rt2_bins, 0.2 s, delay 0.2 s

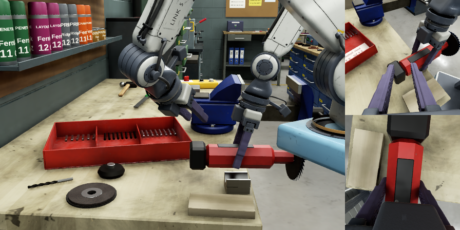R 563 195 86, 12 23 -97, 85 -53 -2, 55. L 572 314 212, 36 -73 -59, -88 -48 5, 32. Camera -110 771 444, 83 -48 -27, -50 -86 0

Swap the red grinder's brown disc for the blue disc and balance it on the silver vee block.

0 128 128 123 128 128 128 111 128 128 128 128 128 128 154
